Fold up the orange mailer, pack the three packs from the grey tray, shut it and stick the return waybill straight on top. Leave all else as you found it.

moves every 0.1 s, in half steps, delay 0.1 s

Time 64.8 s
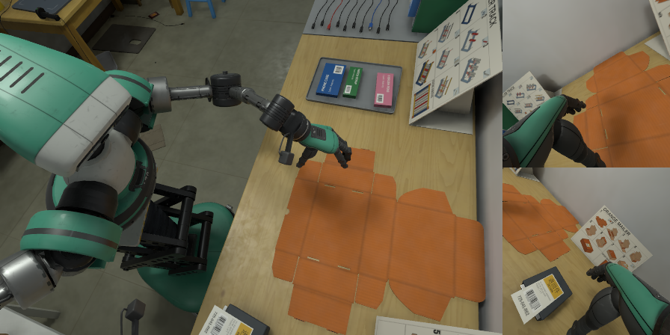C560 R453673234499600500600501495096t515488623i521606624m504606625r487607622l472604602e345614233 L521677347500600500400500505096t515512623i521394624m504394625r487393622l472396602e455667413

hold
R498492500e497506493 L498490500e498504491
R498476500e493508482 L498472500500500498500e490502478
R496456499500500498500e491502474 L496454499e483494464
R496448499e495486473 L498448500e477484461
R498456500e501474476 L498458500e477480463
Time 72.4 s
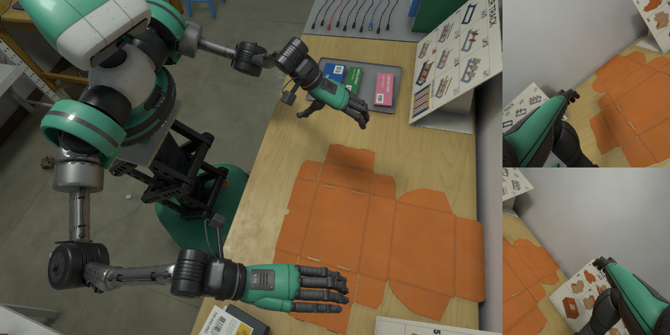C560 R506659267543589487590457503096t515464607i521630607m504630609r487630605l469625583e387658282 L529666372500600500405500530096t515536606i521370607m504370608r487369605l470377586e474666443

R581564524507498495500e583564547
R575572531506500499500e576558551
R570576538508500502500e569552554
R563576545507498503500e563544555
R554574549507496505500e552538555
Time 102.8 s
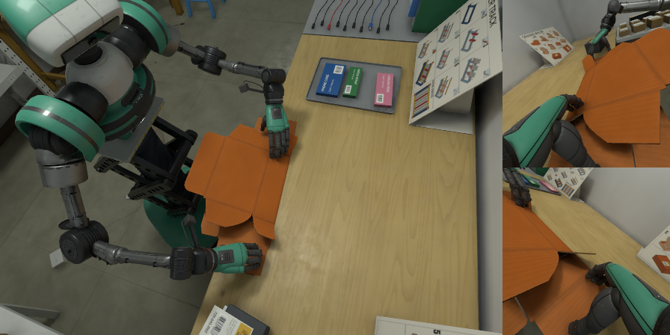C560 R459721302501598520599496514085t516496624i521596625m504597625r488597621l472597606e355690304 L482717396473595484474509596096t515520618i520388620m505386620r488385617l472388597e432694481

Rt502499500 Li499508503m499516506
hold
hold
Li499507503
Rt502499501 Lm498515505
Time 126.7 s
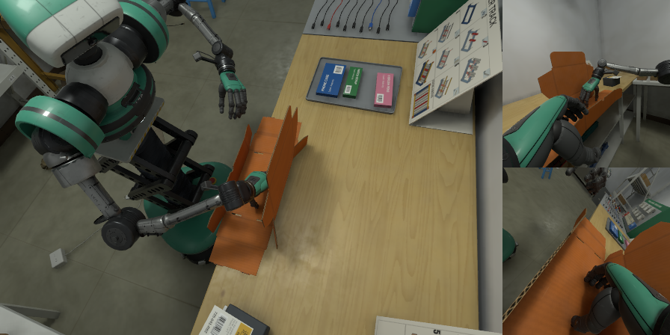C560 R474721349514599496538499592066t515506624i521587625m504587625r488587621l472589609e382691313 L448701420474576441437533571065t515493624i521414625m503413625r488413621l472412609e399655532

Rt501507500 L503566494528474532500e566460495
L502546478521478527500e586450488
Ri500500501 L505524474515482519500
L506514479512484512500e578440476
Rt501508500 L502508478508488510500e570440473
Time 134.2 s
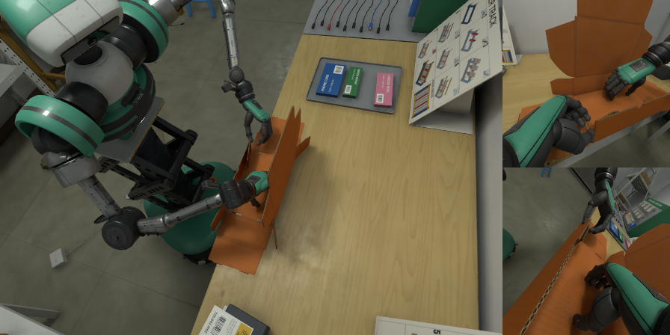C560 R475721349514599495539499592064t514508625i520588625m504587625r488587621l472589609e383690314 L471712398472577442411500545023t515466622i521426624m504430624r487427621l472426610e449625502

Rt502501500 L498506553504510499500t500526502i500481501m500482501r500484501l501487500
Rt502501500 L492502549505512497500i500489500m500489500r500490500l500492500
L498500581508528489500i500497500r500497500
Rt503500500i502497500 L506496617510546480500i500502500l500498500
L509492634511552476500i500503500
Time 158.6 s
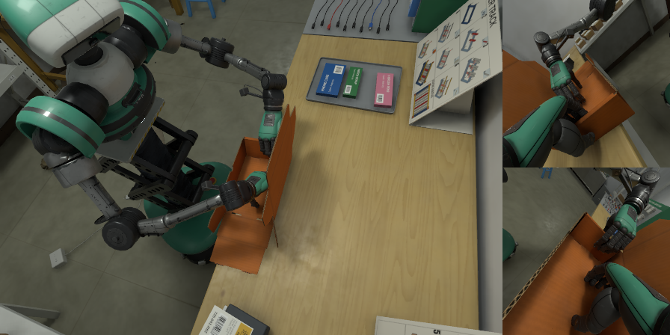C560 R475721349514599495538499592065t515507624i521587625m504587625r488587621l472589609e382691313 L484714388506598484528514595016t515467623i521436625m504436625r488437622l472438610e441686481

L504486501
Ri500497501 L502486502
Li499518493l500502499
L504488503
L504486501
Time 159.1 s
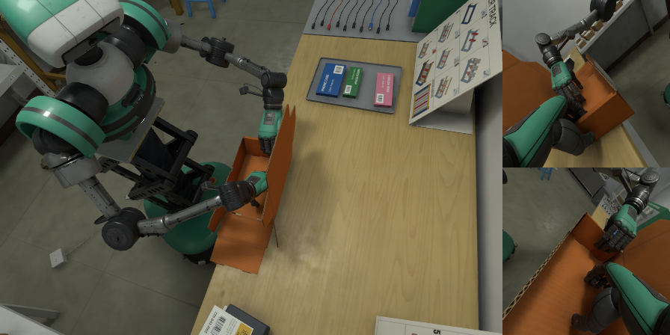C560 R475720349515599497538497593063t516508624i521587625m504587625r488587621l472589609e382691313 L485713388506599484528513595013t515466624i521438625m504438625r487438622l472439609e442686481

Ri500497501 L502486500t503469486i499518494m500509497r501506498
L502488500
Rt501503501 L502488500t503470486l501502500
L502490500t503471486m500506498l501503500
Rt501502501 Li499514494
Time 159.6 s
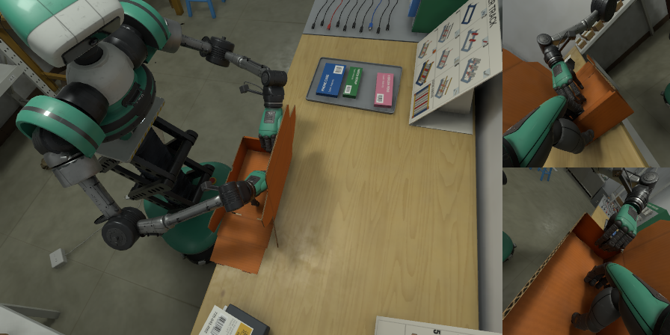C560 R475720349515599498538496593061t516510625i521586625m504587625r488587621l472589609e382691313 L485712389507599484528513595004t515462623i521443624m504442624r488441621l472439609e442685482

Ri501498501 L502492500t503471486l500504499
Rt500501500 Lm501507498
Rt500500499 Lt503470486l501504499
Li499515494
Rt500499500
Rt499499500
hold
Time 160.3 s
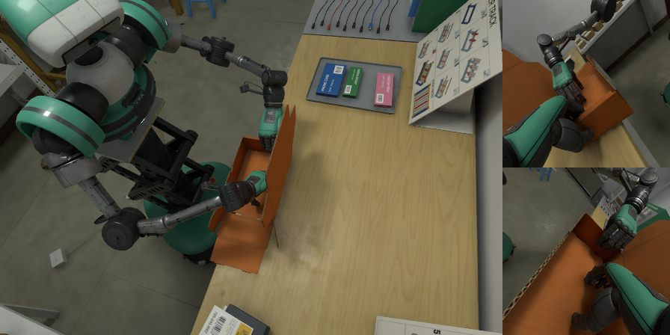C560 R475720349515599498538496592061t516510624i521586626m504587625r488587621l472589609e382691313 L485712389506599484528513595004t515462624i523444625m505443625r488441621l472440609e442685482

Rt499498500i501499500 L502496500
L502502500
Rt499497500 L500506500502498500500
Rt499497500 L500510500
L500510498502500500500
Rt499496500 L502512498502500500500
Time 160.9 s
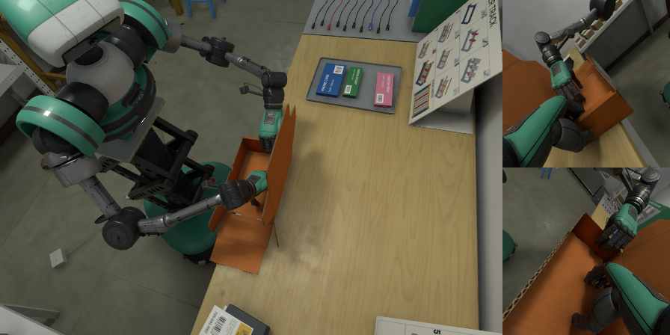C560 R475721350514599495538499592062t516509624i521585625m504587625r488587621l472589609e383691314 L485714389507599485528513595004t516462624i523444625m505443625r488442621l473441609e442686482

Ri501500501 L502512498504500499500
L502518498
Rt499495501 L502518498
Rt499495500
Rt499494500
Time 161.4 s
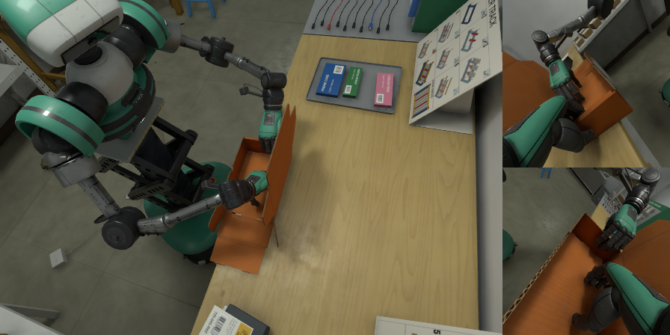C560 R475721350514599496539499592061t515509625i521585626m504587625r488587621l472589609e382691314 L485714389508599486529511595004t516462624i523444625m505443625r488442620l473441609e442685481

Ri502501500
Rt499494500
R499524494t499489500i502505500m500504501r500503500l500501500 Lt501473487i497514494r500502500l501503499
R499518494t499482499i502512500m500509501r500509500l500506498 Lt501477491i497511496m500505498r500501500
R497508493t500478497i502518499m500512500r500511500l500509497 L502516498t500480492i498509496m500504498
R498492498t501491499i502519499r500509500l500509496 L502514498t500483493i500508497
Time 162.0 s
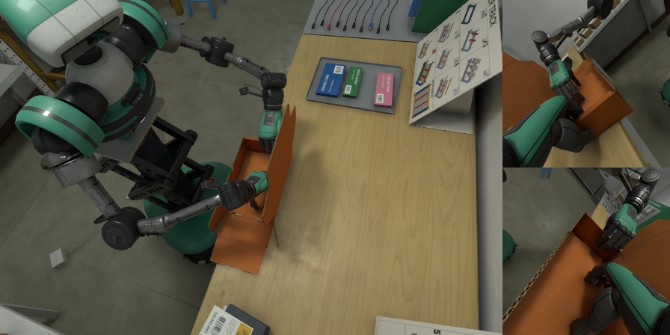C560 R474721349514599496539498592087t514492624i521594626m504595626r488596622l472595607e382691313 L485714389508599486529511595004t515463624i520444625m504443625r488442621l473442609e442686481

R499476504497504507500t501501500i502514497r500504500l500505498 L502514498502498502500t500483494i500507498m500502499l502502499
R496458511495516517500t501506502i500501500 Lt500485495
R486456522492528529500i498496501 L500512502t500486495l501501500
R482456527489536535500i498495500 Lt500487495i500507497l501500500
R480460531488542532500t500501500i499496500 Lr499500500
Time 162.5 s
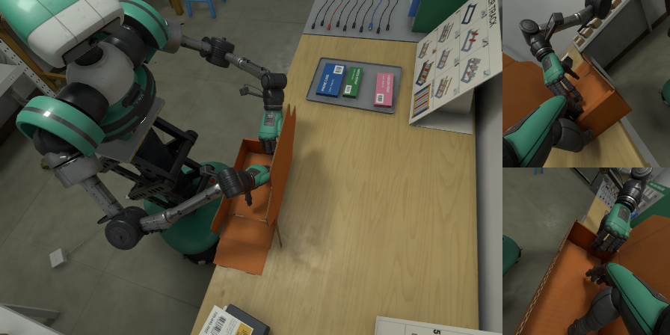C560 R471712352496599490552511585091t515494625i521601625m504599625r488600622l472600605e388688314 L485714388507599486528511595005t515462624i520443625m504442625r488442621l473441609e442686481

R477462532485546526500 Ll501501500
R477466534482548517500 Lt500488496i500507498
R475470536481550504500 Ll500501500
R474474538483550495500 Lr501501500l500502499
R472478539485548483500
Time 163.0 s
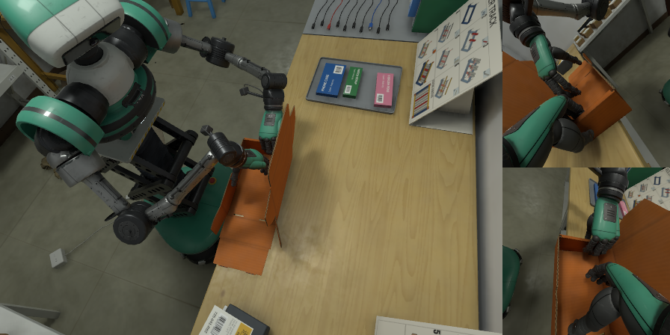C560 R464704360480596481580527554090t515494624i521599625m504599625r488600622l472600605e392687316 L485714388507599486528511595005t515462624i521443625m504442625r487441621l473441609e442686481

R474482540487544475500
R472486539490542467500
R474490542493538462500
R475496544496536458500
R477502546498534457500
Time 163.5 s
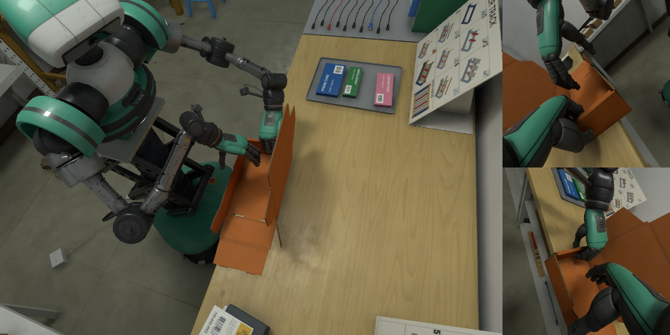C560 R459700369498598478597507523090t515494624i521599625m504599625r488600622l472600605e388691318 L485714388507599486528511595005t515462624i521443625m504442625r488441621l473441609e442686481

R480506549503532456500
R484510550505530454500
R490516551507528453500
R498522553509526453500
R512524555511526453500
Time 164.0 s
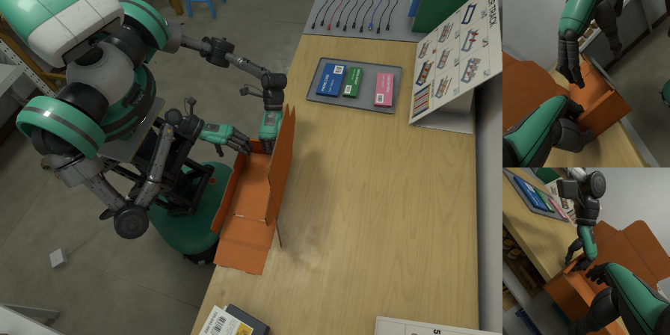C560 R456703383533592479593465494090t515494624i521599625m504599625r488600622l472600605e379700325 L485714388507599486528511595005t515462624i521443625m504442625r488441621l473441609e442686481

R524522556511524453500
R541518551511522455500
R545512541511516463500
R532504523506510479500
hold
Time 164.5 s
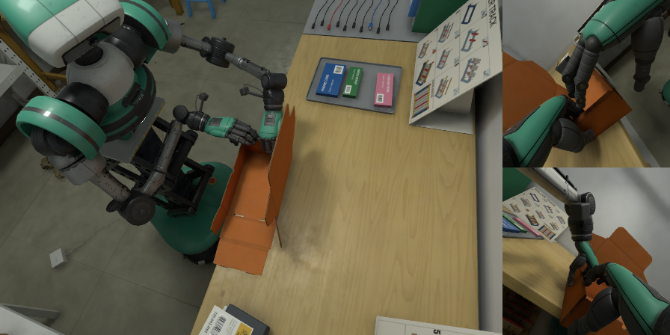C560 R464706394557579480575439475090t515494624i521599625m504599625r488600622l472600605e378704335 L485714388507599486528511595005t515462624i521443625m504442625r488441621l473441609e442686481

R502500498
Ll500501500
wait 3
R502500498
hold
hold
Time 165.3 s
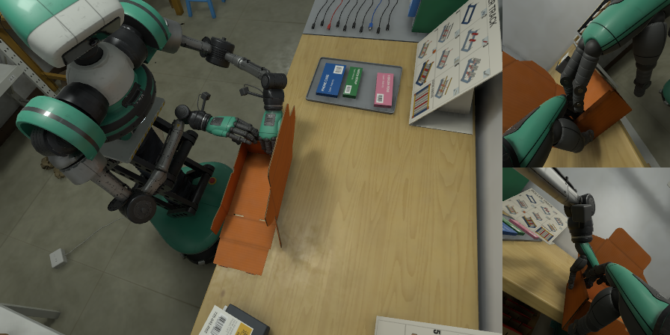C560 R465706394558579480575438475090t515494624i521599625m504599625r488600622l472600605e379704337 L485714388507599486528511595005t515462624i521443625m504442625r488441621l472441609e442686481

hold
Lt500485495i499509497
L502510502t501479491i499512495m500505498r500502500l500502500
L502508500502504500500t502478491i499513495
L504508501502508500500m500506498l500503499
L506508499502512500500r500503499
L506508499502512500500t501478491
hold
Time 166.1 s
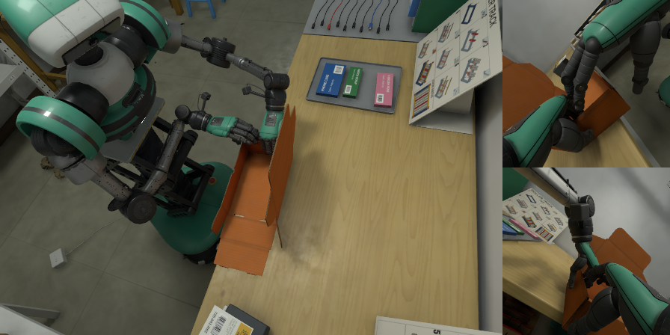C560 R465706394558579480575438475090t515494624i521599625m504599625r488600622l472600605e379704337 L486714388506599486535511593004t515461624i521442625m504443625r488443621l472443608e443685479

hold
hold
L500500500500500500500
hold
hold
hold
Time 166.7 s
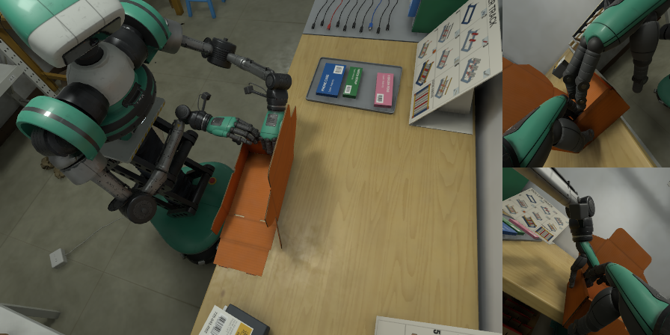C560 R465706394558579480575438475090t515494624i521599625m504599625r488600622l472600605e379704337 L486714388506599486535511593004t515461624i521442625m504443625r488443621l472443608e443685479

hold
Li499514494
Lt500489496i500507497m500503499r500501500
Lt500501500i501500500m500501500r500500501l501500500
Li500499500m500499500r500499500l500499500
Lt500501500i500499500m500498500r500498499l500498500
Lt500501500i500498500m500497500r500497499l499497500
Lt500502500i500497500m500497500r500497500l500497500
Lt500510500i500492500m500492500r500492501l500491500
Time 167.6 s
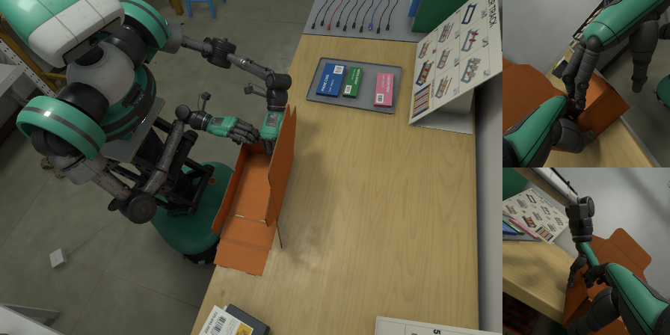C560 R465706394558579480575438475090t515494624i521599625m504599625r488600622l472600605e379704337 L486714388506599486536511593010t515464624i521439626m504439625r488440621l472440608e443685479

Lt500511500i500492500m500492500r500491501l500490501
Lm500494500l500491501
Lm500497500r500496500
Ll500498500
hold
hold
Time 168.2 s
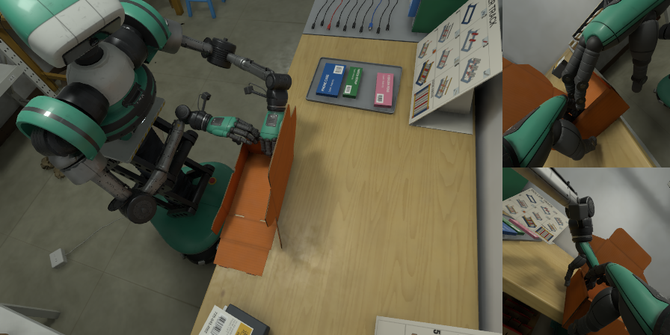C560 R465706394558579480575438475090t515494624i521599625m504599625r488600622l472600605e379704337 L486714388506599486535511593030t515475624i521431626m504431625r488430622l472429609e443685479

hold
hold
hold
L498498502
L496496501
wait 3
R477492473508498514500t500504500i500495500m500495500r500496500l500497501 L500486502t500505500i500495500m500495500r500495500l500495500
R454484444513498529500t500510500i500489500m500490500r500490500l500493503 L500468500t500511500i500490500m500490500r500490500l500490500
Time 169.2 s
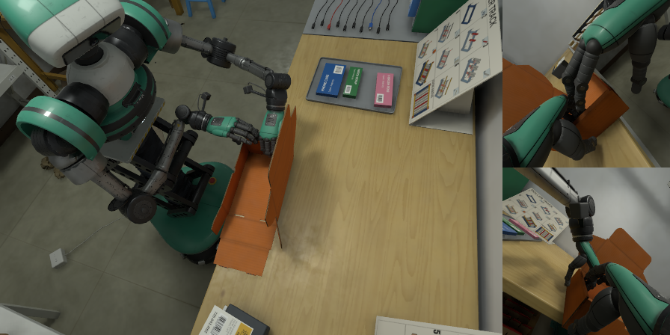C560 R465706394558579480575439475089t515495624i521599625m504599625r488599622l472599605e378704335 L486714388506599486535511593030t515475624i521430626m504430625r488430622l472428609e443684479

R448478410519496540500t500512500i500489500m500488500r500488500l500493503e461488437 L497442493t500515500i500485500m500485500r500487500l500485500
R461478395521496547500t500503500i500498500m500499500r500494500l500497502e468480433 L492430486t500513500i500488500m500488500r500488500l500488500
R480480384523496549500t500508500i500496500m500498500r500497500l500495502e476474434 L479428484
R492482382525496548500t500499500i500499500m500499500l500496501e480472443 L463438483502496500500
R499484382528498542500t500505500i500496500m500497500 L454462465504488499500
